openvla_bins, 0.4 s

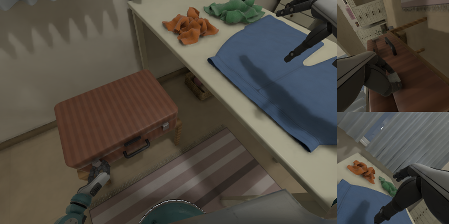R 305 -199 363, -14 -4 99, -20 -98 -7, 96, tips 15 -12 123, 21 106 124, 4 106 125. L -306 232 613, -46 -44 77, -86 43 -27, 10, tips 16 -32 124, 16 -70 125, 6 -44 64. Base. Head -14 58. Camera 1125, 0 -53 -85

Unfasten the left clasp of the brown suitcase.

128 128 128 128 128 128 255 128 128 128 128 128 128 128 128 128 131 132 125 128 128 128 0 128 128 128 128 128 128 128 128 128 128 128 128 128 128
